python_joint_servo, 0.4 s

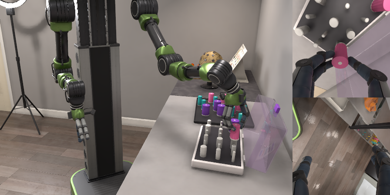R joints 0 -28 125 0 -108 0, 335 -219 32, 49 0 -87, 87 0 49, 126, tips 0 -75 146, 12 74 147, -12 74 147. L joints 3 41 61 -38 -86 -96, 750 320 164, 21 -2 -98, 7 100 0, 25, tips 0 21 145, 12 -22 147, -12 -21 146. Torso joints 622. Base. Camera 1506 -439 636, -85 40 -33, 43 90 0
right.servo_j([-0.004, -0.483, 2.185, 0.005, -1.881, 0.008])
right.gripper.move(0.126)
right.move_thumb(0.000, -0.075, 0.146)
right.move_index(0.012, 0.074, 0.147)
right.move_middle(-0.012, 0.074, 0.147)
left.servo_j([0.052, 0.719, 1.070, -0.668, -1.502, -1.668])
left.gripper.move(0.025)
left.move_thumb(0.000, 0.021, 0.145)
left.move_index(0.012, -0.022, 0.147)
left.move_middle(-0.012, -0.021, 0.146)
torso.move(0.622)
base.move(0.000, 0.000, 0.000)

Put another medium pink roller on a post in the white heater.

right.servo_j([-0.003, -0.483, 2.185, 0.005, -1.881, 0.007])
left.servo_j([0.035, 0.753, 0.974, -0.671, -1.442, -1.636])
left.gripper.move(0.011)
left.move_thumb(0.000, 0.009, 0.141)
left.move_index(0.012, -0.011, 0.144)
left.move_middle(-0.012, -0.011, 0.143)
